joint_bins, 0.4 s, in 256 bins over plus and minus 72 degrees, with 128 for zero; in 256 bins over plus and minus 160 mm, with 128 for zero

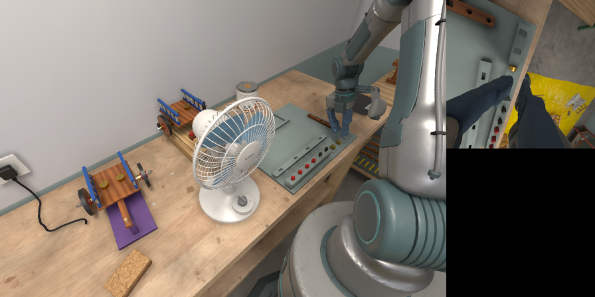R joints 61 41 102 -18 50 -131, 228 -471 92, -29 5 -96, -95 12 29, 16. Torso joints 273. Base. Camera 131 303 658, 49 -52 -70, -75 -66 -4

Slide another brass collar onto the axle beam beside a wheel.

128 134 127 126 124 132 45 128 128 128 128
